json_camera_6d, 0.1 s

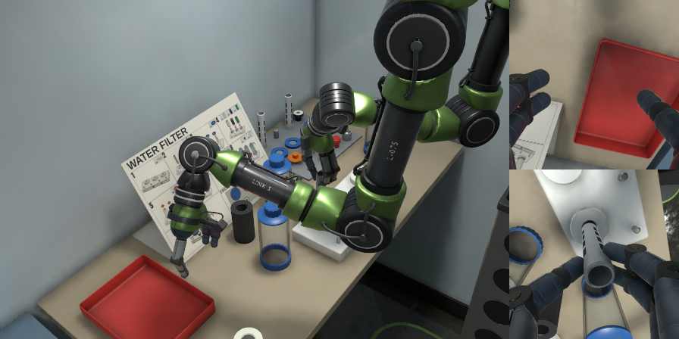R 162 20 1273, 12 83 54, 57 39 -73, 14, tips 0 -15 145, 12 16 147, -12 15 146. L -123 184 1105, 8 77 63, -49 58 -65, 79, tips 0 49 146, 12 -48 147, -12 -48 147. Base. Camera 1774, -6 -80 -60
{"right": {"position": [0.162, 0.020, 1.273], "rotation": [0.814, -0.394, 0.427, 0.568, 0.385, -0.727], "gripper": 0.014, "thumb": [0.000, -0.015, 0.145], "index": [0.012, 0.016, 0.147], "middle": [-0.012, 0.015, 0.146]}, "left": {"position": [-0.123, 0.184, 1.105], "rotation": [0.866, 0.257, -0.428, -0.492, 0.580, -0.649], "gripper": 0.079, "thumb": [0.000, 0.049, 0.146], "index": [0.012, -0.048, 0.147], "middle": [-0.012, -0.048, 0.147]}, "base": [0.000, 0.000, 0.000]}

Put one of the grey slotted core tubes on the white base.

{"right": {"position": [0.163, 0.030, 1.279], "rotation": [0.814, -0.389, 0.431, 0.569, 0.388, -0.725], "gripper": 0.000, "thumb": [0.000, 0.003, 0.137], "index": [0.012, -0.003, 0.139], "middle": [-0.012, 0.000, 0.140]}, "left": {"position": [-0.123, 0.184, 1.105], "rotation": [0.866, 0.257, -0.428, -0.492, 0.580, -0.649], "gripper": 0.080, "thumb": [0.000, 0.049, 0.146], "index": [0.012, -0.048, 0.147], "middle": [-0.012, -0.048, 0.147]}, "base": [0.000, 0.000, 0.000]}
